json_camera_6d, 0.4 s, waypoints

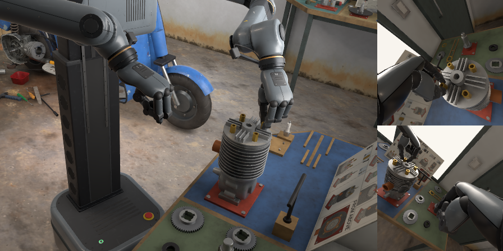R -69 -14 847, 4 87 50, 89 20 -42, 0, tips 24 44 81, 23 47 124, 6 44 75, -13 41 67. L 198 -6 980, -9 82 56, -30 -56 77, 0, tips 15 -35 123, 24 -57 125, 6 -45 64, -13 -42 57. Base. Camera 755, 9 -83 -55
{"right": {"position": [-0.069, -0.014, 0.847], "rotation": [0.461, -0.456, 0.761, 0.887, 0.201, -0.417], "gripper": 0.000, "thumb": [0.024, 0.044, 0.081], "index": [0.023, 0.047, 0.124], "middle": [0.006, 0.044, 0.075], "ring": [-0.013, 0.041, 0.067]}, "left": {"position": [0.198, -0.006, 0.980], "rotation": [-0.948, 0.100, -0.301, -0.304, -0.558, 0.772], "gripper": 0.000, "thumb": [0.015, -0.035, 0.123], "index": [0.024, -0.057, 0.125], "middle": [0.006, -0.045, 0.064], "ring": [-0.013, -0.042, 0.057]}, "base": [0.000, 0.000, 0.000]}

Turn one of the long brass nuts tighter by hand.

{"right": {"position": [-0.068, -0.014, 0.847], "rotation": [0.461, -0.456, 0.761, 0.887, 0.201, -0.416], "gripper": 0.000, "thumb": [0.023, 0.044, 0.080], "index": [0.024, 0.047, 0.124], "middle": [0.006, 0.043, 0.075], "ring": [-0.013, 0.041, 0.066]}, "left": {"position": [0.198, -0.006, 0.979], "rotation": [-0.994, -0.111, 0.001, 0.063, -0.553, 0.831], "gripper": 0.000, "thumb": [0.021, -0.066, 0.109], "index": [0.022, -0.029, 0.110], "middle": [0.006, -0.045, 0.064], "ring": [-0.013, -0.042, 0.057]}, "base": [0.000, 0.000, 0.000]}
